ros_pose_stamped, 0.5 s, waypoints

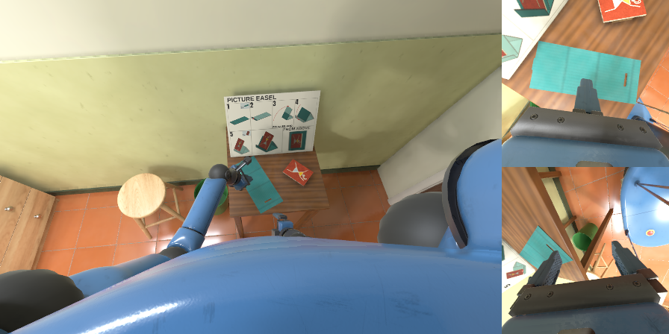R 239 -149 796, 44 11 -89, -89 19 -42, 94. L 458 -72 832, 19 -49 -85, -95 -32 -2, 0. Base. Camera 91 -12 1701, 44 -8 -89, -19 -98 0
right_pose: {position: {x: 0.2386, y: -0.1487, z: 0.7961}, orientation: {x: -0.627, y: 0.743, z: -0.102, w: 0.211}}
right_gripper: {position: 0.0940}
left_pose: {position: {x: 0.4576, y: -0.0717, z: 0.8325}, orientation: {x: 0.779, y: -0.563, z: 0.229, w: 0.151}}
left_gripper: {position: 0.0000}
base: {forward: 0.0000, left: 0.0000, turn_left: 0.000}

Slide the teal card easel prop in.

right_pose: {position: {x: 0.2244, y: -0.1379, z: 0.7621}, orientation: {x: -0.785, y: 0.570, z: -0.140, w: 0.195}}
left_pose: {position: {x: 0.4605, y: -0.0885, z: 0.7985}, orientation: {x: 0.777, y: -0.563, z: 0.228, w: 0.166}}
base: {forward: -0.0004, left: 0.0003, turn_left: 0.000}
